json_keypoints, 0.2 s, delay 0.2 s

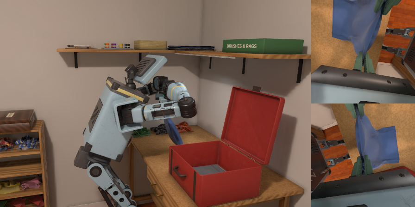R 345 -55 317, 2 25 -97, 100 -4 1, 9. L 364 67 314, 1 -15 -99, -100 4 -2, 7. Base. Camera -227 -1761 767, 27 94 -21, 96 -27 2
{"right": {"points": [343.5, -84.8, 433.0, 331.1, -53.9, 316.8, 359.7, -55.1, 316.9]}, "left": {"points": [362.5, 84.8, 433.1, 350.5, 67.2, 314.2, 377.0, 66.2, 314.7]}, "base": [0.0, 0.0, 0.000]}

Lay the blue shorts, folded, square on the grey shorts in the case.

{"right": {"points": [342.0, -85.0, 472.1, 331.7, -54.3, 355.8, 357.4, -55.4, 356.1]}, "left": {"points": [360.7, 83.9, 472.6, 349.5, 67.3, 353.5, 376.8, 66.3, 354.2]}}
